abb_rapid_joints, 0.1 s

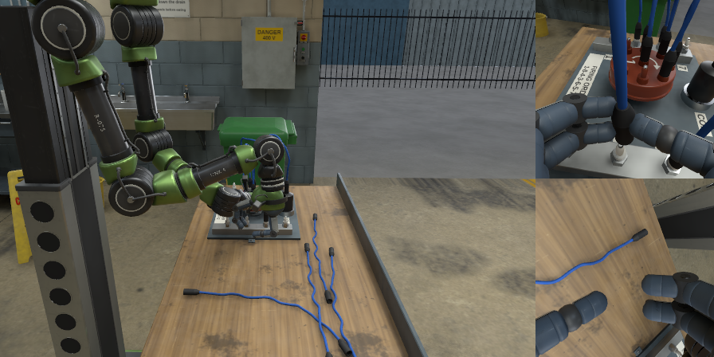R joints -12 7 104 -12 -105 -153, 436 -145 224, -50 5 -87, -81 34 48, 26, tips 0 -22 130, 12 21 130, -12 21 131. L joints -35 -3 78 107 84 29, 412 238 145, -9 91 -40, 99 10 0, 8, tips 0 12 126, 12 -14 131, -12 -14 131. Torso joints 813. Base. Camera 492 -1095 750, 0 93 -36, 100 1 1
T_ROB_R: MoveAbsJ [-12.3,7.0,103.7,-12.3,-104.6,-153.3], vmax, fine, tool0;
T_ROB_R: g_MoveTo 26.4;
T_ROB_R: Set_thumb [0.0,-22.3,129.6];
T_ROB_R: Set_index [11.5,21.3,130.4];
T_ROB_R: Set_middle [-11.5,21.1,130.6];
T_ROB_L: MoveAbsJ [-34.7,-2.9,78.1,106.7,83.7,29.4], vmax, fine, tool0;
T_ROB_L: g_MoveTo 8.5;
T_ROB_L: Set_thumb [0.0,11.5,126.3];
T_ROB_L: Set_index [11.5,-14.3,131.0];
T_ROB_L: Set_middle [-11.5,-13.8,131.1];
Set_torso [812.6];
Set_base [0.0,0.0,0.0];

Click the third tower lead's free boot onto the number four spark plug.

T_ROB_R: MoveAbsJ [-12.3,6.9,103.8,-12.3,-104.7,-153.3], vmax, fine, tool0;
T_ROB_R: g_MoveTo 25.8;
T_ROB_R: Set_thumb [0.0,-21.7,129.0];
T_ROB_R: Set_index [11.5,21.2,130.5];
T_ROB_R: Set_middle [-11.5,21.3,131.0];
T_ROB_L: MoveAbsJ [-33.9,-2.7,74.6,105.9,81.9,32.3], vmax, fine, tool0;
T_ROB_L: g_MoveTo 0.0;
T_ROB_L: Set_thumb [0.0,-3.6,118.3];
T_ROB_L: Set_index [11.5,6.6,116.0];
T_ROB_L: Set_middle [-11.5,7.2,114.2];
Set_base [0.1,0.0,0.0];
